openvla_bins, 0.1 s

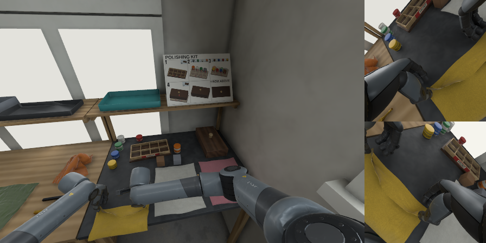R -191 393 675, 11 97 22, -31 -18 93, 23, tips 17 27 123, 25 67 125, 6 66 125, -14 66 121. L -391 401 657, 0 98 21, 1 21 -98, 23, tips 17 -27 123, 25 -67 124, 6 -67 125, -14 -66 121. Base. Head -25 32. Camera 720, 0 -85 -53

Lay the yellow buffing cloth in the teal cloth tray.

127 124 130 131 128 128 63 128 128 128 128 128 128 128 128 128 128 128 128 127 125 128 131 128 128 63 128 128 128 128 128 128 128 128 128 128 128 128 128 128 128 128 128
